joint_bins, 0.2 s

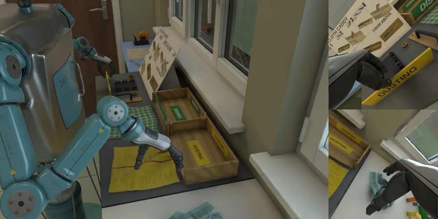R joints 15 30 -14 133 18 -96 30, 426 -239 189, 0 0 -100, 100 0 0, 96, tips 15 -12 123, 21 106 124, 4 106 125. L joints -47 26 62 94 87 -53 -49, 132 634 89, 7 2 -100, -97 -23 -7, 20, tips 15 -29 125, 21 -64 125, 4 -64 125. Torso joints 331. Base. Camera 447 -845 735, 0 86 -51, 100 -2 -2

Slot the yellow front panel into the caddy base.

128 128 128 128 128 128 128 255 128 128 128 128 128 128 128 128 128 130 128 127 126 128 129 126 53 128 128 128 128 128 128 128 128 128 128 128 128 128
